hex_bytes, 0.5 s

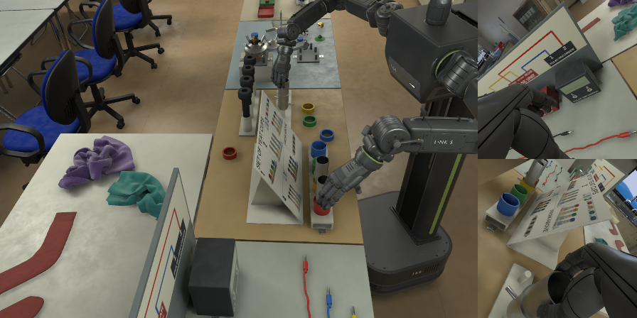R 114 951 1486, 0 100 0, -36 0 -93, 35, tips 14 14 105, 17 62 105, 3 63 106, -10 56 102, -23 57 92. L 190 784 705, 0 100 0, 97 0 26, 81, tips 13 10 103, 18 -89 104, 3 -90 105, -11 -90 102, -24 -88 86. Base. Camera 1140, -5 67 74, 100 8 0

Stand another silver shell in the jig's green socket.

B48C836FA7EC80364BBE48008008008057F18018008008007FF7DD7F58008008007FD7FE802800800800000800800800800800800800800800800800800800800800800800800
